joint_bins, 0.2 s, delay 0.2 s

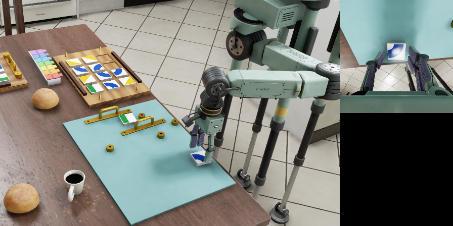R joints -95 97 85 122 82 91 -18, 568 227 52, 0 0 -100, -16 -99 0, 60. Torso joints 572. Base. Camera 1369 1023 986, -51 -63 -59, -82 57 11

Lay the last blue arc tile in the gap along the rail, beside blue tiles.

128 126 131 129 131 126 128 128 128 128 128 128
